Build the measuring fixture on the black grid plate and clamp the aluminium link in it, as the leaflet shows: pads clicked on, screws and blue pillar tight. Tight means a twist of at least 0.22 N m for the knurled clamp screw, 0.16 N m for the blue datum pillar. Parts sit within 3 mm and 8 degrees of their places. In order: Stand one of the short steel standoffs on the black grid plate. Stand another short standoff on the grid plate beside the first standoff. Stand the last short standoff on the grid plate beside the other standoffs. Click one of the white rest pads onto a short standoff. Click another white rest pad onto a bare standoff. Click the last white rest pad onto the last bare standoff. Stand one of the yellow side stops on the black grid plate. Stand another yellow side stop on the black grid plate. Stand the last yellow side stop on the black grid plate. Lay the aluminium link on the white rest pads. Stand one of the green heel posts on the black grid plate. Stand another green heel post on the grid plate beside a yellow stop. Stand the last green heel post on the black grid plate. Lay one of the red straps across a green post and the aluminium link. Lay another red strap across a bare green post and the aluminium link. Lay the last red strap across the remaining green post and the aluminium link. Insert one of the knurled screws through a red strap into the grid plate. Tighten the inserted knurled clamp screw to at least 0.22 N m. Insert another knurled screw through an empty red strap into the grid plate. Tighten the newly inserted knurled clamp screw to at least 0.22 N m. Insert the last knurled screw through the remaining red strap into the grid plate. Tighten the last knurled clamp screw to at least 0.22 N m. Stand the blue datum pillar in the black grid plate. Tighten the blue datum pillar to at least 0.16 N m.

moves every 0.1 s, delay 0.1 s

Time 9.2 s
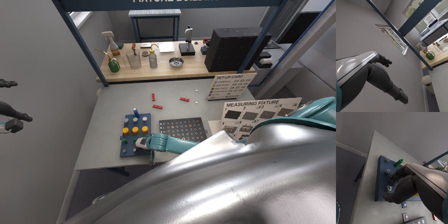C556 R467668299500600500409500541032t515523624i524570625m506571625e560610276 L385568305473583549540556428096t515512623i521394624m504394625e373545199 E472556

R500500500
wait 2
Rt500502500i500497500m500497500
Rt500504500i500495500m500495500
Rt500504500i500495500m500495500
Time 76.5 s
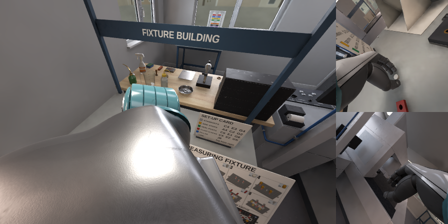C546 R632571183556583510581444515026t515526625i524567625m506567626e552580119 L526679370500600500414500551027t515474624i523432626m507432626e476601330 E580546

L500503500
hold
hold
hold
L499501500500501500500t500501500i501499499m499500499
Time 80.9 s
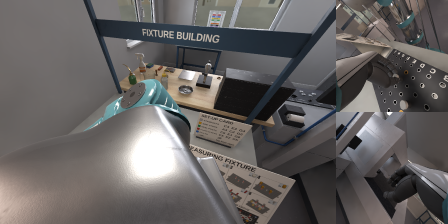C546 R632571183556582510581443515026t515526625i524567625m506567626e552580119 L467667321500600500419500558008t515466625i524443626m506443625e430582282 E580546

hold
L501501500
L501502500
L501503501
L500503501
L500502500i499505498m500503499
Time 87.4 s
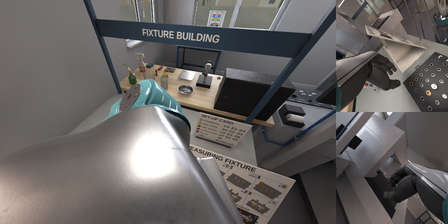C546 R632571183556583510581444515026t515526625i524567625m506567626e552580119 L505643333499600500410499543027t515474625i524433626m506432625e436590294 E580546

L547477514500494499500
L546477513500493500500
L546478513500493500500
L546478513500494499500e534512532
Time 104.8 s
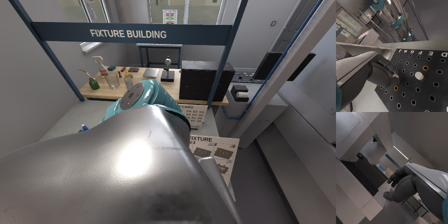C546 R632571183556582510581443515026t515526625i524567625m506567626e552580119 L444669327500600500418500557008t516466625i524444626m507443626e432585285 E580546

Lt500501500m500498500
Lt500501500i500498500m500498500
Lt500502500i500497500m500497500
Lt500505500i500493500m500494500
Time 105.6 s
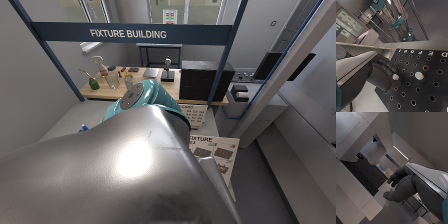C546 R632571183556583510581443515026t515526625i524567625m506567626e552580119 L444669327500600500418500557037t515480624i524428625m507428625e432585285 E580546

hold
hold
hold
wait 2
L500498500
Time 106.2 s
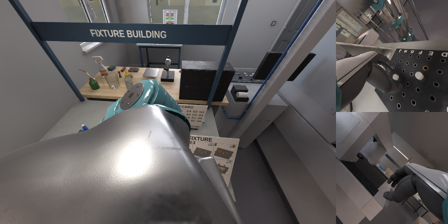C546 R632571183556582510581443515026t515526625i524567625m506567626e552580119 L444669327500600500418500557048t515485625i524422625m507422626e432585285 E580546

L500490500
L500480500
L500467500
L500457500e484473492
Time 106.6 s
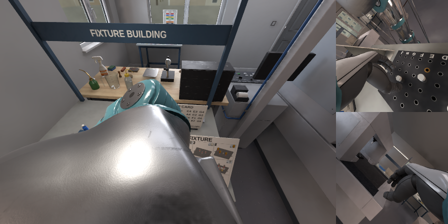C546 R632571183556582510581443515026t515526625i524567625m506567626e552580119 L445663327500600500418500557048t515485625i524422625m507422626e431583283 E580546

L499451500e482466493
L500454499e488475491
L500473499
L500494500
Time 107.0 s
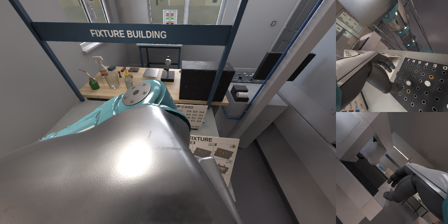C546 R632571183556583510581444515026t515526625i524567625m506567626e552580119 L444643327499600500418499557048t515485625i524422625m507422626e424571279 E580546

L500503501
hold
L500501500
hold
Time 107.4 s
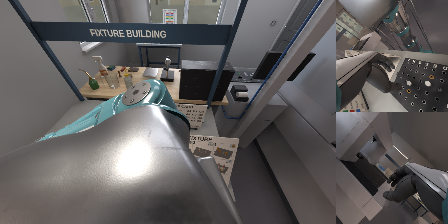C546 R632571183556582510581443515026t515526625i524567625m506567626e552580119 L444644327500600500418500557048t515485625i524422625m507422626e424571279 E580546

hold
B498501505
B495502513
B492504523
B489506532
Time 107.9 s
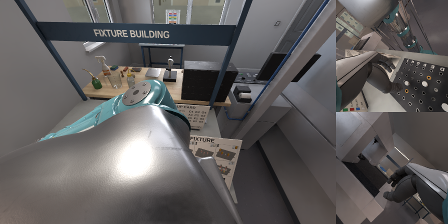C546 R632571183556583510581444515026t515526625i524567625m506567626e552580119 L444644327500600500418500557048t515485625i524422625m507422626e425571280 E580546

B486507541
B483508548
B481509555
B478509562
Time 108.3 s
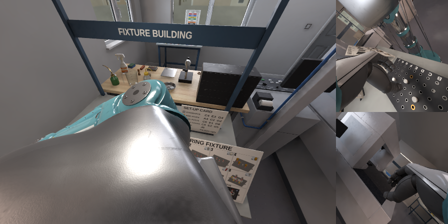C546 R632571183556583510581444515026t515526625i524567625m506567626e552580119 L444644327500600500418500557048t515485625i524422625m507422626e424571279 E580546

B476510568
B475511573
B473512576
B472512578
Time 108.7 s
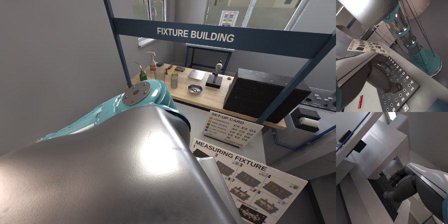C546 R632571183556583510581444515026t515526625i524567625m506567626e552580119 L444644327500600500418500557048t515485625i524422625m507422626e424571279 E580546

B472512580
B472512580
B472512579
B473511577
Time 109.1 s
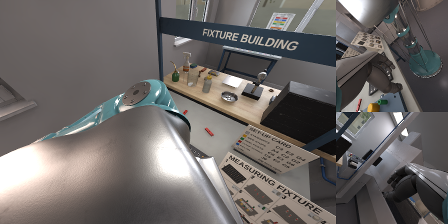C546 R632571183556583510581444515026t515526625i524567625m506567626e552580119 L444644327500600500418500557048t515485625i524422625m507422626e424571279 E580546

B474511574
B475511570
B477510565
B480509559
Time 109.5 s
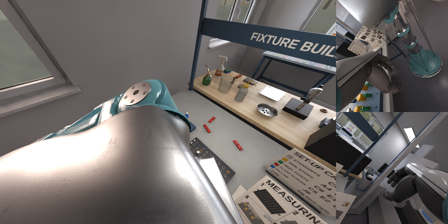C546 R632571183556583510581444515026t515526625i524567625m506567626e553580119 L445644327500600500418500557048t515485625i524422625m507422626e425571279 E580546

B482508552
B485507544
B488506536
B491505527
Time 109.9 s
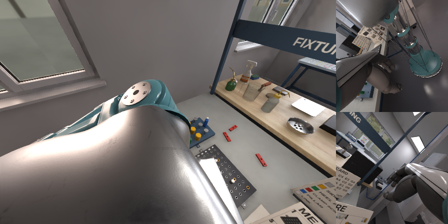C546 R632571183556583510581444515026t515526625i524567625m506567626e552580118 L445644327500600500418500557048t515485625i524422625m507422626e426571280 E580546

B494503518
B497501508
hold
hold
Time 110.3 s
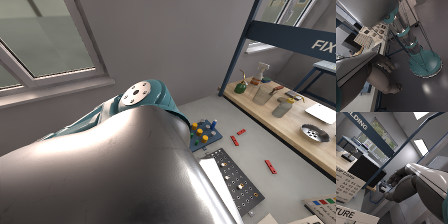C546 R632571183556582510581443515026t515526625i524567625m506567626e553580119 L445644327500600500418500557048t515485625i524422625m507422626e425571279 E580546

hold
hold
hold
hold
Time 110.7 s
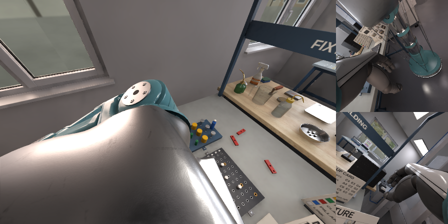C546 R632571183556582510581443515026t515526625i524567625m506567626e552580119 L444644327500600500418500557048t515485625i524422625m507422626e425571279 E580546

hold
E497500
E478503
E447507
E413512
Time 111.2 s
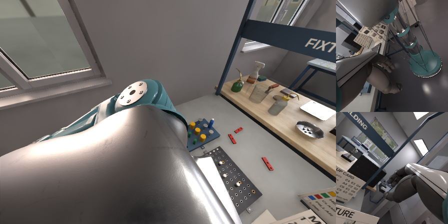C546 R634571190555582513580443519026t515526625i524567625m506567626e558580122 L440644324500600500415500553048t515485625i524422625m507422626e422571275 E577546

E388515
E376517
E382516
E403513
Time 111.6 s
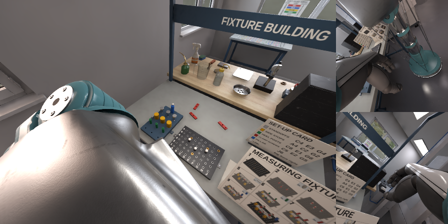C550 R638569255543583536563443553026t515526625i524567625m506567626e601578160 L403643286500600500400500509048t515485625i524422625m507422626e410570235 E550550

E438509
hold
hold
hold
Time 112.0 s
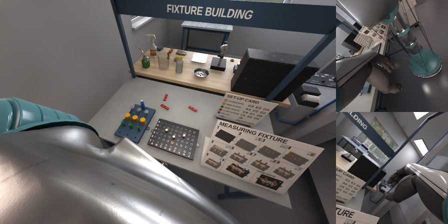C552 R626569292532583547546443568026t515526625i524567625m506567626e616578190 L392642258500600500402500481048t515485625i524422625m507422626e412569211 E534552

hold
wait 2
L510502516500499500500e497501503
L520503532500498500500e497508507
L526504542500497500500e502521512
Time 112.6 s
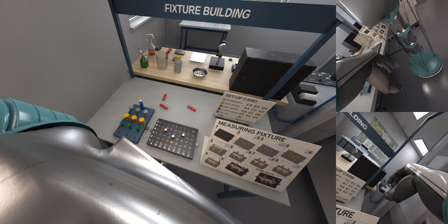C552 R626569293532582547546443569026t515526625i524567625m506567626e616578191 L393642260500600500402500480048t515485625i524422625m507422626e412569211 E534552

L528504544500497500500e505528516
L528504545500497500500e502526519
L528504545500496500500e499523521
L528504545500496500500
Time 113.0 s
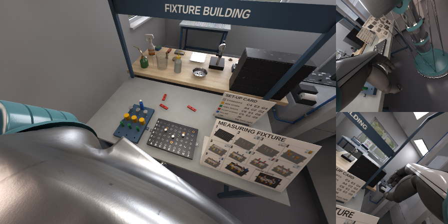C552 R626569293532582547546443569026t515526625i524567625m506567626e616578191 L406644281499600499403499475048t515485625i524422625m507422626e412581219 E534552

L528504545501497499500
L528504545501497499500
L528504546501497500500
L528504546500497500500
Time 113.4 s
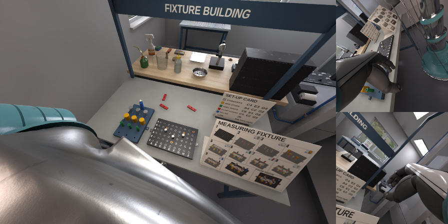C552 R626569293532583547546444569026t515526625i524567625m506567626e616578191 L418646300500600500405500470048t515485625i524422625m507422626e410590231 E534552

L528504545500496500500e497517535
L528505545500496500500e494512535
L528505545501497500500
L528504545501497500500
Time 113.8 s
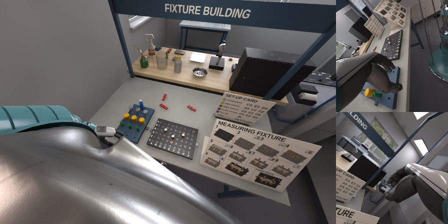C552 R626569293532583547546444569026t515526625i524567625m506567626e616578191 L429648320500600499406500465048t515485625i524422625m507422626e409596247 E534552

L528503545501496500500
L528504545501496500500
L528504545500497500500
L528504545500497500500e517511543
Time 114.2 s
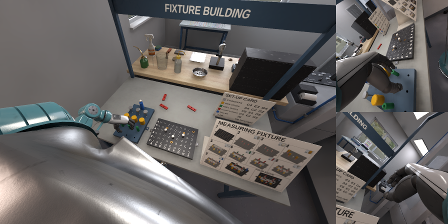C552 R626569293532583547546444569026t515526625i524567625m506567626e616578191 L440650336500600500408500461048t515485625i524422625m507422626e411601260 E534552

L527504544501497500500e520509541
L526507541501497500500
L523510536501497500500
L514515522
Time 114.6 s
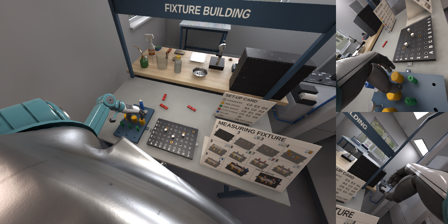C552 R626569293532583547546444569026t515526625i524567625m506567626e616578191 L452653357500600499410500457048t515485625i524422625m507422626e421604281 E534552

L505518508
L500513500
L500505499
hold
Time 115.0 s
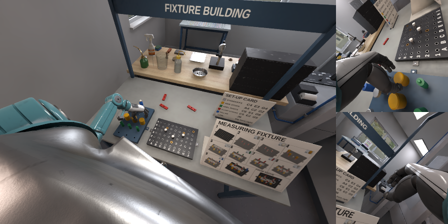C552 R626569293532582547546443569026t515526625i524567625m506567626e616578191 L455658361500600500410500456048t515485625i524422625m507422626e423605283 E534552

hold
hold
hold
L499508499500499500500
L498515498
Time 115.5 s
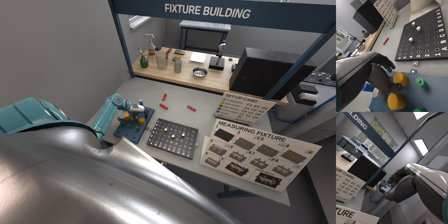C552 R626569293532583547546443569026t515526625i524567625m506567626e616578191 L455658361500600500410500456048t515485625i524422625m507422626e423605283 E534552

L498515498
L499511499
L500506500
L501503500
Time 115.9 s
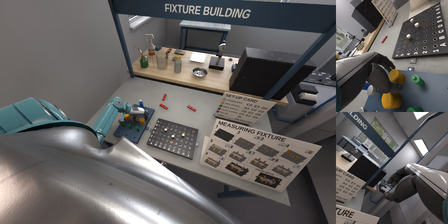C552 R626569293532583547546443569026t515526625i524567625m506567626e616578191 L454664360500600500411500455048t515485625i524422625m507422626e424605283 E534552

hold
L500500500
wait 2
Lt500496500i500503500m500503500
Lt500493500i500505500m500505500
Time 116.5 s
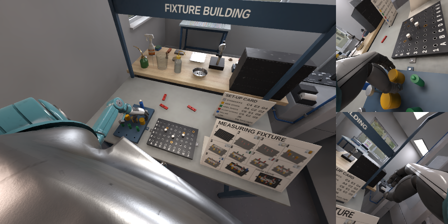C552 R626569293532582547546443569026t515526625i524567625m506567626e616578191 L454665360500600500411500455048t515485625i524422625m507422626e424605283 E534552

Lm500505500
Lt500495500i500505500m500505500
Lt500496500i500505500m500505500
Lt500496500i500504500m500506500
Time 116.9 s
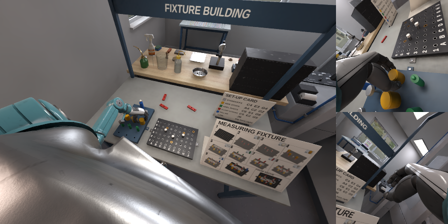C552 R626569293532583547546443569026t515526625i524567625m506567626e616578191 L454665360500600500411500455034t515477625i524429625m507429626e424605283 E534552

Lt500499500i500499500m500501500
Lt500495499i500501500m500502499
Lt500492498i499503499m500504498
hold
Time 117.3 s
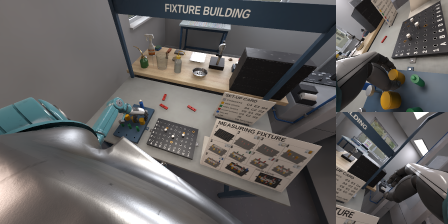C552 R626569293532583547546443569026t515526625i524567625m506567626e616578191 L454665360500600500411500455033t515476625i524429625m507429626e424605283 E534552

L500499500t500492498i499505499m500506498
L500490500
L501479499
L507471496500501500500
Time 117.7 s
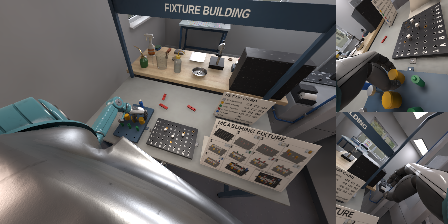C552 R626569293532583547546444569026t515526625i524567625m506567626e616578191 L454660360500600500411500455032t515476624i523430625m507430625e423605282 E534552

L515469490500503500500
L528479482500504500500e506504490
L539493476499504500500e514508486
L544500473499505499500e516509485
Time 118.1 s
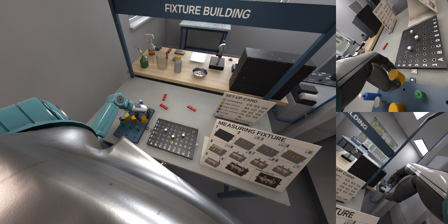C552 R626569293532582547546443569026t515526625i524567625m506567626e616578191 L463652355500600500409500459032t515476624i523430625m507430625e423606280 E534552

L545500472500505499500
L545499472500505500500
L545499472500505500500
L544500472500505499500
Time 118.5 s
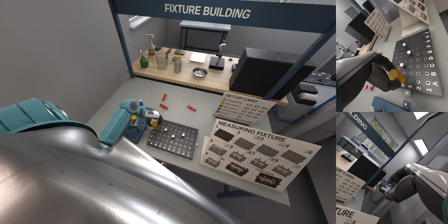C552 R626569293532583547546444569026t515526625i524567625m506567626e616578191 L484652342500600500406500466032t515476624i523430625m507430625e431610272 E534552

L544500472500505499500e511504494
L545500472500505500500e509503498
L545499473500505500500e507502503
L544499472499505499500e511502503
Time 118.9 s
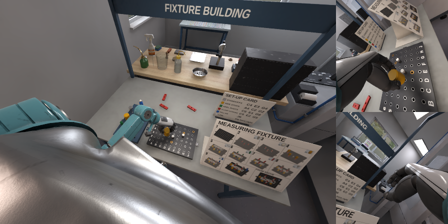C552 R626569293532583547546443569026t515526625i524567625m506567626e616578191 L504652330499600500404500473032t515476624i523430625m507430625e436611271 E534552

L542501473500505499500e510501505
L536509478500505499500e508501506
L526518484e503500509
L513522491500502500500e500499506
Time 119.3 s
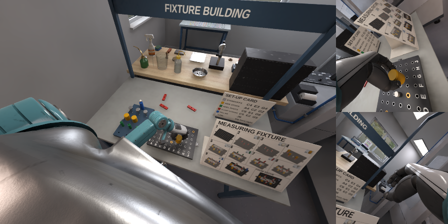C552 R626569293532582547546443569026t515526625i524567625m506567626e616578191 L518655321500600500402500479032t515476624i523430625m507430625e439611273 E534552

L503521497
L500513500
L500505500
L500501500
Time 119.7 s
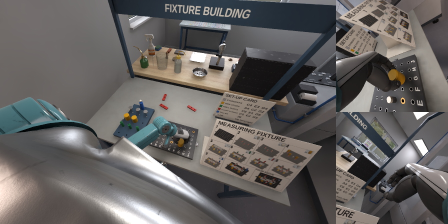C552 R626569293532582547546443569026t515526625i524567625m506567626e616578191 L520662320500600500402500480032t515476624i523430625m507430625e439611274 E534552

hold
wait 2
L501501500
L502502501
L502502501
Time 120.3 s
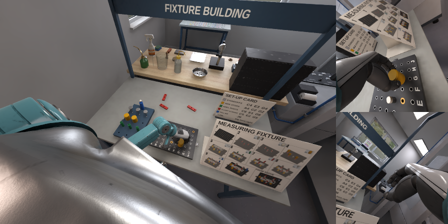C552 R626569293532583547546443569026t515526625i524567625m506567626e616578191 L520662320500600500402500480032t515476624i523430625m507430625e440611274 E534552

L501503500
L500504500
L500506500
L500506500
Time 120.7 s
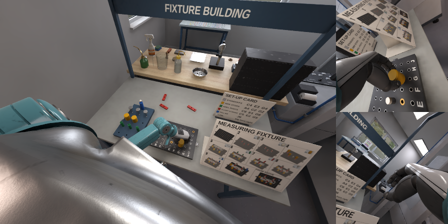C552 R626569293532583547546443569026t515526625i524567625m506567626e616578191 L520664320500600500402500480032t515476624i523430625m507430625e440612274 E534552

L500505500
L500504500
hold
hold
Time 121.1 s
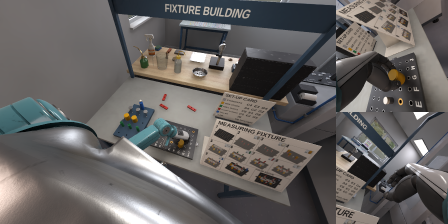C552 R626569293532583547546443569026t515526625i524567625m506567626e616578191 L520666320500600500402500480031t515476624i523430625m507430625e440612274 E534552

hold
Lt501496500i500502500m500502500
Lt500499500i500501500m500501500
Lt500501500i500499500m500499500
Lt500502500i500498500m500498500
Lt500502500i500497500m500498500
Lt500503500i500497500m500497500
Lt500506500i500495500m500494500
hold
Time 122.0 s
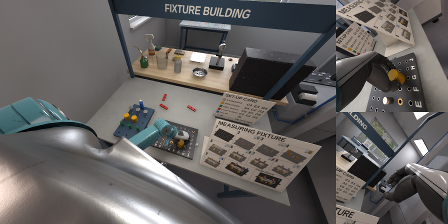C552 R626569293532583547546443569026t515526625i524567625m506567626e616578191 L520666320500600500402500480041t515481624i524425625m507425626e440612274 E534552

Li500497500
hold
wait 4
L500494500
L500483500
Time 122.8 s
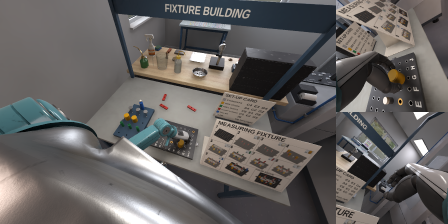C552 R626569293532583547546443569026t515526625i524567625m506567626e616578191 L520666320500600500402500480047t515484624i524422625m507422626e440612274 E534552

L496473502500499500500
L489467506499498500500
L477472513499497500500
L463486521500497500500e476494506
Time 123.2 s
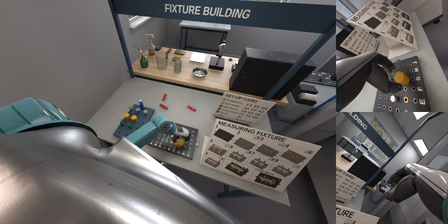C552 R626569293532582547546443569026t515526625i524567625m506567626e616578191 L517654322500600500402500478047t515484624i524422625m507422626e435610276 E534552

L454497526500496500500
L451500528500496500500
L451500529500495500500
L451501528500495500500
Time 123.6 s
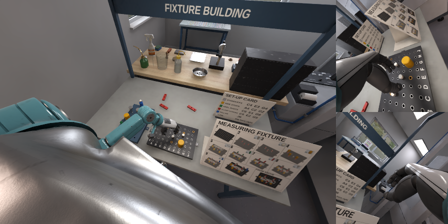C552 R626569293532582547546443569026t515526625i524567625m506567626e616578191 L498652333500600500404500473047t515484624i524422625m507422626e422606278 E534552

L452500528500495500500e477487504
L452500528500496501500e480487505
L451501528500496501500e481487506
L451501528500495500500
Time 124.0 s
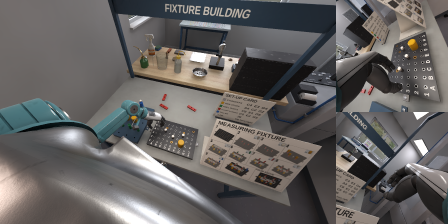C552 R626569293532582547546443569026t515526625i524567625m506567626e616578191 L477652344500600500406500466047t515484624i524422625m507422626e413600281 E534552

L451500528500495500500
L452500528500496501500
L452500528500496501500
L452500528500495500500
